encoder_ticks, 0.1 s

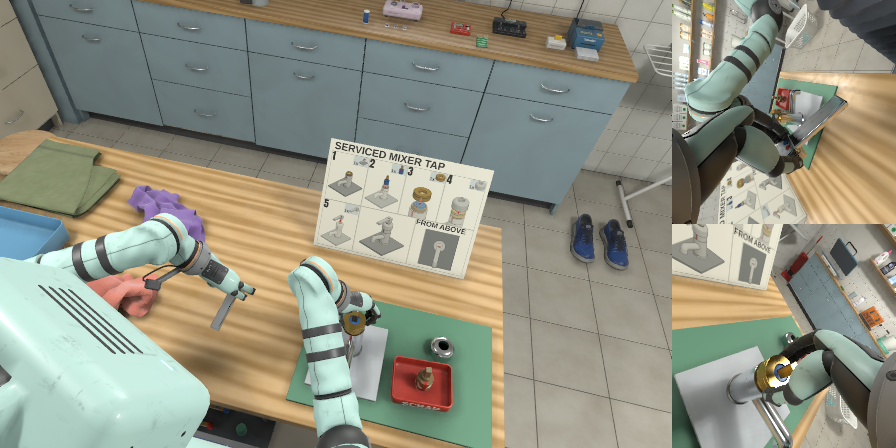R joints 29 -2 -16 93 30 -150 138, 475 -171 138, 0 1 -100, 41 -91 0, 43, tips 11 11 105, 18 67 106, 3 66 106. L joints 44 46 -44 112 94 -71 -33, 433 70 211, 41 -10 -91, 24 97 0, 21, tips 13 -20 105, 18 -53 106, 3 -54 105. Torso joints 355. Base. Camera -51 -203 1001, 67 11 -74, 23 -97 6
2380,2030,1865,3106,2387,336,3613,43,11,11,105,18,67,106,3,66,106,2551,2566,1545,3321,3122,1237,1670,21,13,-20,105,18,-53,106,3,-54,105,355,0,0,2048

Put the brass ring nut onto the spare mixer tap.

2383,2032,1859,3104,2397,329,3622,45,12,8,105,18,67,105,3,67,106,2552,2568,1546,3324,3123,1237,1672,6,15,-41,98,17,-38,100,3,-48,103,354,0,0,2048
